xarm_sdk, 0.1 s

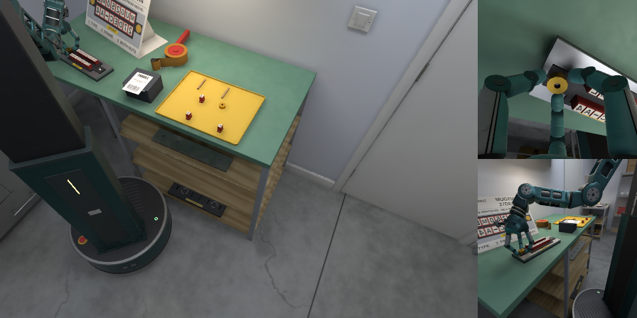R 550 -29 940, 0 -1 -100, -83 -56 1, 34, tips 0 -25 152, 22 13 152, -22 13 152. Base. Camera -836 -337 1836, 52 -22 -82, -33 -94 5
arm.set_servo_cartesian([549.9, -28.7, 940.2, 179.7, -0.2, -55.7])
arm.set_gripper_position(197)
arm.move_thumb(0.0, -25.3, 152.4)
arm.move_index(22.0, 12.7, 152.0)
arm.move_middle(-22.1, 12.8, 152.1)
base.move(0.0, 0.0, 0.0)

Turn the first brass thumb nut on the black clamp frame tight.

arm.set_servo_cartesian([551.3, -29.4, 940.6, 179.9, 0.0, -27.0])
arm.set_gripper_position(204)
arm.move_thumb(0.0, -26.1, 152.3)
arm.move_index(22.5, 12.8, 152.1)
arm.move_middle(-22.9, 13.2, 152.3)
